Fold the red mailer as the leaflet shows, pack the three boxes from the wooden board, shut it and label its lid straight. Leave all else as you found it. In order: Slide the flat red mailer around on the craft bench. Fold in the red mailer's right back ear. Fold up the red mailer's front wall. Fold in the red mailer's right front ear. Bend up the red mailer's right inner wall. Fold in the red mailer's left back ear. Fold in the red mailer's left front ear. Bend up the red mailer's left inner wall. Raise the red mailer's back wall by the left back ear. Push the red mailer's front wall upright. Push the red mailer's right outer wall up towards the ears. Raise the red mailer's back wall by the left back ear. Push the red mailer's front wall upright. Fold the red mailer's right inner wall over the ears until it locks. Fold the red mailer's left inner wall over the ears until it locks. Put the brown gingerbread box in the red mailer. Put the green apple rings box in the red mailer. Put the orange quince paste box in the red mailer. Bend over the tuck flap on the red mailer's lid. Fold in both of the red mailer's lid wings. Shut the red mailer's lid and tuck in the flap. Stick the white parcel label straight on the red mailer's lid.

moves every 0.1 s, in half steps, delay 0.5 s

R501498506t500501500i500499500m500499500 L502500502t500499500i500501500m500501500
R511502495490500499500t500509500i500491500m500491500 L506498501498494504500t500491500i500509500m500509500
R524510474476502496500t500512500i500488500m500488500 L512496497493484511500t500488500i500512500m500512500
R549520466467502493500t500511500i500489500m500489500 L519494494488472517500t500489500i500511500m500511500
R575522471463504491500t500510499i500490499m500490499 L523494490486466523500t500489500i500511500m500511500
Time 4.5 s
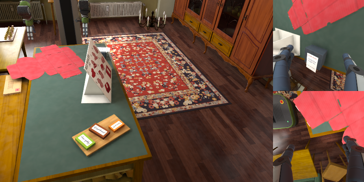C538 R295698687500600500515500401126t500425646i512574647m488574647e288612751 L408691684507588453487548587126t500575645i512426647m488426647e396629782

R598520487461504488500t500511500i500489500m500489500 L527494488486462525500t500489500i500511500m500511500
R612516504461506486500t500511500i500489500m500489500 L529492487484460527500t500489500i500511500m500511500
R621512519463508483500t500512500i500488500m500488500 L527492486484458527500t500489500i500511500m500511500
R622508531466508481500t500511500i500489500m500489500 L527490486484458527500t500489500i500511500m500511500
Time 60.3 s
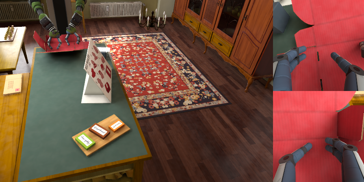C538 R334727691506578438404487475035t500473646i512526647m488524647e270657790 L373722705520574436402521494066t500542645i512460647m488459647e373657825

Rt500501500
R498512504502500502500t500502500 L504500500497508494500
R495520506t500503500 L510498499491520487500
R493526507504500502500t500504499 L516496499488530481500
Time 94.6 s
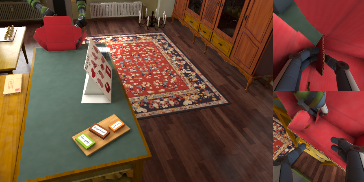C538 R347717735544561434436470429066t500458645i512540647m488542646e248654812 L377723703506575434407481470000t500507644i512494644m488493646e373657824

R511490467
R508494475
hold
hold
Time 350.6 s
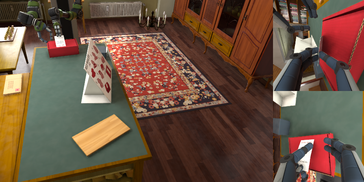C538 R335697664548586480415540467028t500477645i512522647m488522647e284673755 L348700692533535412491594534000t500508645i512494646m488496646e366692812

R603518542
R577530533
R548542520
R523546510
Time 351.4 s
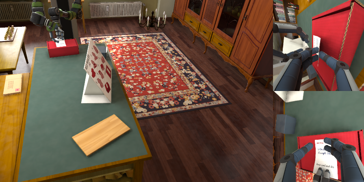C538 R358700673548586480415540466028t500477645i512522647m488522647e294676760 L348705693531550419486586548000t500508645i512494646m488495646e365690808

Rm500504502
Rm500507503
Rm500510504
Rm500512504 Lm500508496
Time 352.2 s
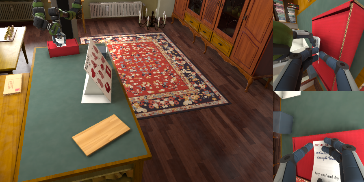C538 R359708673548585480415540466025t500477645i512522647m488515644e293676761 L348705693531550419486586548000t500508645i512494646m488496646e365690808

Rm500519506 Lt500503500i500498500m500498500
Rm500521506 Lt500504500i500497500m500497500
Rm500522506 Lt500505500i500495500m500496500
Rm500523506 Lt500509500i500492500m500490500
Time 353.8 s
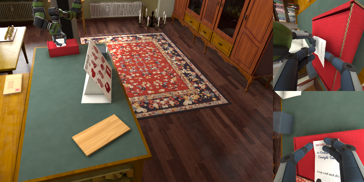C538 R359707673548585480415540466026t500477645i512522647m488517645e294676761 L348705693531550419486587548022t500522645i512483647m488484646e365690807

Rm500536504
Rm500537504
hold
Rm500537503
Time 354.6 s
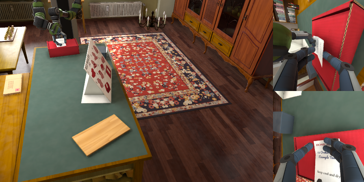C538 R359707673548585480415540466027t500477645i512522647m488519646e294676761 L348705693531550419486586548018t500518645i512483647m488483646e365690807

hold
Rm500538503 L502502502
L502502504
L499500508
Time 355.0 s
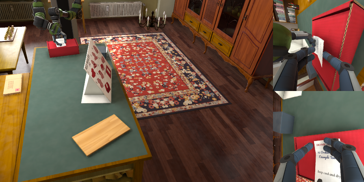C538 R359706673548585480415540466027t500477645i512522647m488520646e294676761 L347705693531550419486586548018t500518645i512483647m488483646e365690807

L499500510
Rm500539502 L497500514
R498524502500500502500 L497500516
L494500518
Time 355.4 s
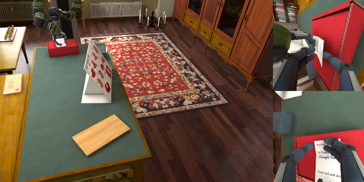C538 R359706673548585480415540466027t500477645i512522647m488520646e294676761 L347705693531550419486586548018t500518645i512483647m488483646e365690807

L494500520t500499499
L489496527
R500524500m500536503 L486494539
Rm500534503 L491488553t500498498
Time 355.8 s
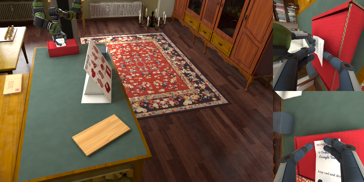C538 R359706673548585480415540467027t500477645i512522647m488520646e294676761 L347705694531550419486587548019t500519646i512483647m488483646e365690808

L502482562t500498499
Rm500532504 L536478568t500499500
Rm500530504 L566472574t500500501
L583470576
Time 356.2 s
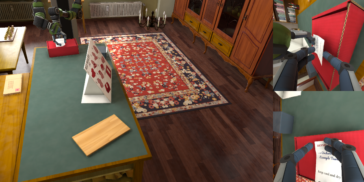C538 R359706673547586480414539467029t500477645i512522647m488524645e294676761 L346704696531550419486587548020t500520646i512483647m488483646e365691810

Rm500529504 L584472570
Rm500528504 L560482548
Rm500527504 L536492527
Rm500526504
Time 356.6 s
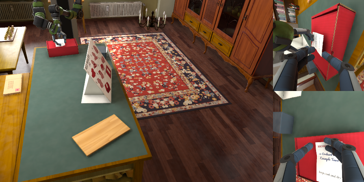C538 R359706673547586479414539466030t500477645i512522647m488525646e294676761 L347701706531550419486587548017t500517645i512483647m488483646e368695818

Rm500525505
Rm500525505
Rm500525505
Rm500525505
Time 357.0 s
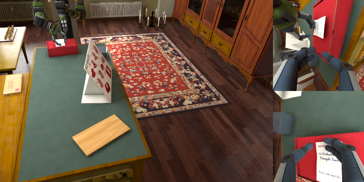C538 R359706673547586479414539466030t500477645i512522647m488525646e294676760 L359696716530550419486586548018t500518646i512483647m488483646e372697825

hold
Rm500524504 L504504498
hold
Rm500524504
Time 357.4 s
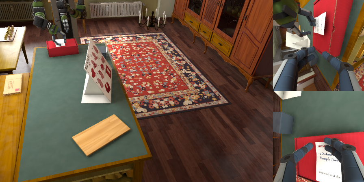C538 R359706673547586479414539466029t500477645i512522647m488523646e294676760 L359696717531550419486586548018t500518646i512483647m488483646e373697825

L504504498
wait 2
R504512504
R503498508
R498490520m500523504
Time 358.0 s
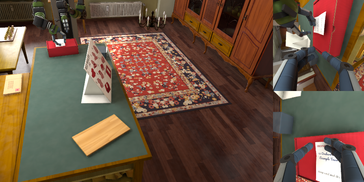C538 R359706673547586479414539466029t500477645i512522647m488523647e294676760 L360696717531550419486586548018t500518646i512483647m488483646e373697825

R489488535
R479494550m500517502
R477502558500502498500m500510501
R481514551m500504500
R489524535m500500499
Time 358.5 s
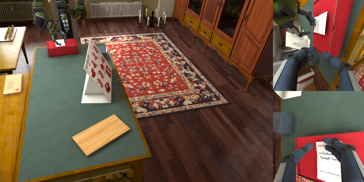C538 R359705673547586480414539467030t500477645i512522647m488526648e294676760 L360697716531550419486586548018t500518646i512483647m488483646e373697825

R496534520502500500500m500497499
R499538510m500497500
R501534506m500499500
R501526506m500502501
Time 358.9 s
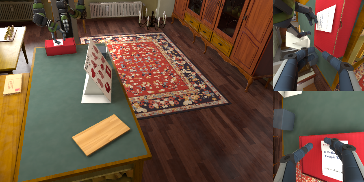C538 R356703681547586479414539467036t500477645i512522647m488538651e291682767 L360696717531550419486586548018t500518646i512483647m488483646e373697825

R501508506
R501490508
R496482520m500511504
R491482533
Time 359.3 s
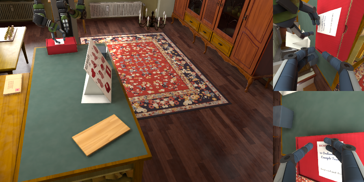C538 R355706683547586479414539467029t500477645i512522647m488524647e290684769 L360696717531550419486586548018t500518646i512483646m488483646e373697825

R484488547
R483498551m500499500
R486510543m500495498
R491520527m500494498
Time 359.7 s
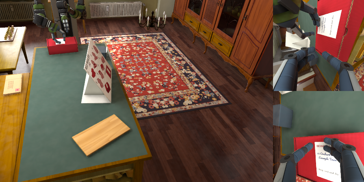C538 R355706683547586480414539467029t500477645i512522647m488524647e290684770 L360697716531550419486586548018t500518646i512483647m488483646e373697825

R497526514m500495498
R499528506
R502522504
hold
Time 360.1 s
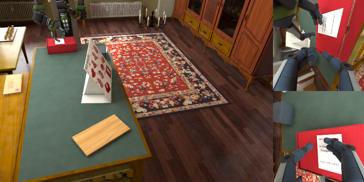C538 R352704690547586479414539467031t500477645i512522647m488528649e289687774 L360696716531550419486586548018t500518646i512483647m488483646e373697825

Rm500506502
Rm500508503
Rm500509504
Rm500511504
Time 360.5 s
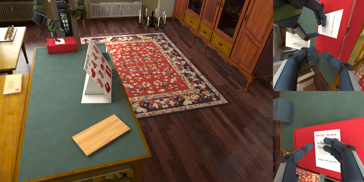C538 R351707692547586479414540467026t500477645i512522647m488518645e287689778 L360696716531550419486586548018t500518646i512483647m488483646e373697825

Rm500512505
Rm500513505
Rm500514505
Rm500516505
Rm500517505
Rm500518505 L502500502
Rm500519505
Rm500520505
Rm500521505
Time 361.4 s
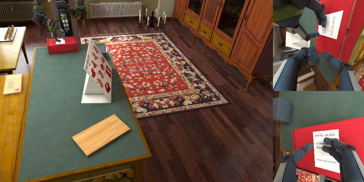C538 R351707692547586479414539467026t500477645i512522647m488517645e287689778 L360696717531550419486586548018t500518646i512483647m488483646e373697825

Rm500522505
Rm500523505
Rm500524505
R502502502t500492500i500508500m500534503 Lt500508500i500492500m500492500
R502482502t500484500i500516500m500545500 Lt500517500i500483500m500484500
R498460502m500548499 Lt500520499i500480500m500480500
R492446501m500542497
R472438503m500529495 Lt500508500
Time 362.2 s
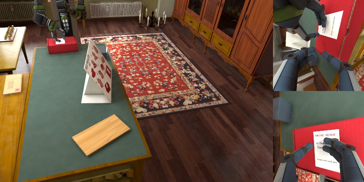C538 R352707692547586479414540467026t500477645i512522647m488518645e287689778 L360696717531550419486586548018t500518646i512483647m488483646e373697825

R439432505m500499499 Lt500503500
R407432510m500478502
R380436511m500473503
R373442510m500480501
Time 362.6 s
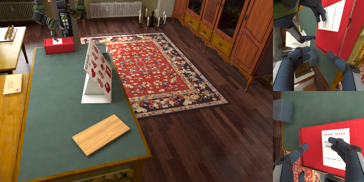C538 R351702692547586480414539467068t500462645i512537647m488558647e288688776 L360696717531550419486586548054t500536645i512465647m488465646e373697825

R378448511
R405460509m500495500
R441476507
hold
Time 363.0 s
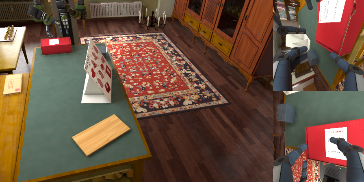C538 R342693692547586479414540467067t500461645i512538647m488553646e285688775 L360696717531550419486586548060t500539645i512462646m488462646e373697825

hold
hold
hold
hold
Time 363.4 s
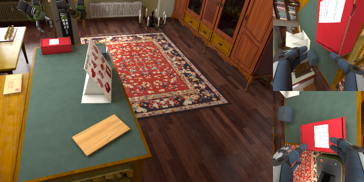C538 R323685694548585479414540467060t500461645i512538647m488539646e279688774 L360696717531550419486586548060t500539645i512462646m488462646e373697825

hold
hold
hold
hold
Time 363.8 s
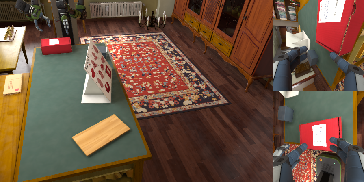C538 R321684694547586480414540467060t500461645i512538647m488538647e277688774 L360696717531550419486586548060t500539645i512462646m488462646e373697825

hold
hold
hold
hold
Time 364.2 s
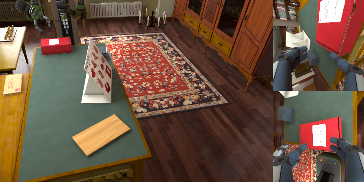C538 R321684694547586480414540467060t500461645i512538647m488538647e277688774 L360696717531550419486586548060t500539645i512462646m488462646e373697825

hold
hold
hold
hold
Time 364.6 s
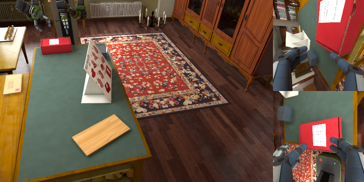C538 R321684694547586480414540467060t500461645i512538647m488538647e277688774 L360696717531550419486586548060t500539645i512462646m488462646e373697825

done
